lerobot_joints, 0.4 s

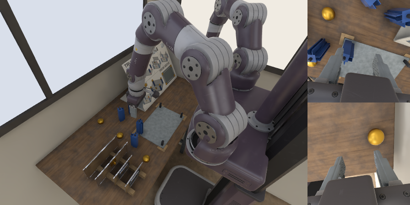R joints 46 36 43 98 1 3 -47, 274 -407 53, 0 0 -100, 1 -100 0, 58. L joints -18 34 28 98 2 19 25, 419 66 132, 2 -2 -100, 16 -99 2, 58. Torso joints 836. Base. Camera 66 523 756, 35 -62 -70, -84 -54 5
{"right_j1.pos": 45.6, "right_j2.pos": 35.6, "right_j3.pos": 43.1, "right_j4.pos": 98.0, "right_j5.pos": 0.5, "right_j6.pos": 3.4, "right_j7.pos": -46.6, "right_grip.pos": 62, "left_j1.pos": -18.4, "left_j2.pos": 33.6, "left_j3.pos": 28.0, "left_j4.pos": 97.7, "left_j5.pos": 2.1, "left_j6.pos": 19.3, "left_j7.pos": 25.4, "left_grip.pos": 62, "t1.pos": 836.0, "forward.pos": 0.0, "left.pos": 0.0, "turn_left.pos": 0.0}

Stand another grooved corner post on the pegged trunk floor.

{"right_j1.pos": 45.7, "right_j2.pos": 35.5, "right_j3.pos": 43.2, "right_j4.pos": 98.1, "right_j5.pos": 0.6, "right_j6.pos": 3.3, "right_j7.pos": -46.8, "right_grip.pos": 62, "left_j1.pos": -19.8, "left_j2.pos": 42.6, "left_j3.pos": 22.0, "left_j4.pos": 84.8, "left_j5.pos": 3.4, "left_j6.pos": 28.1, "left_j7.pos": 41.3, "left_grip.pos": 62, "t1.pos": 836.0, "forward.pos": -0.1, "left.pos": -0.1, "turn_left.pos": 0.0}
